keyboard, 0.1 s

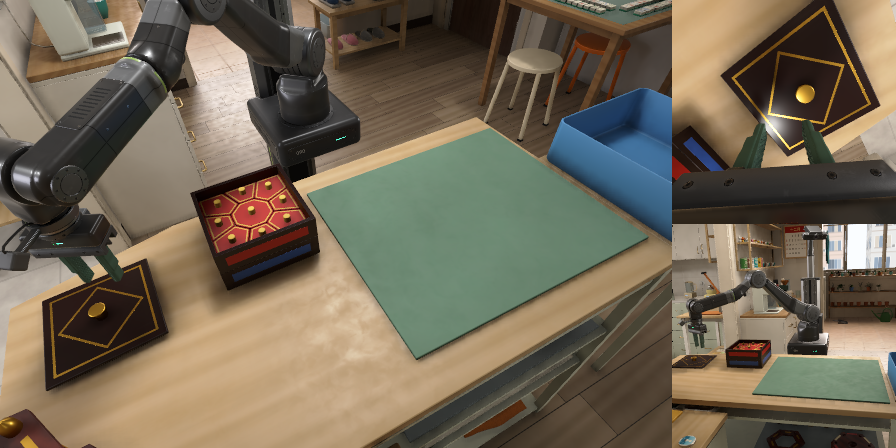R -430 512 398, 0 100 0, -100 0 -1, 42. Base. Camera 616, -4 72 69, 100 6 0

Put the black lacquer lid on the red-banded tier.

> a9 f12 s6
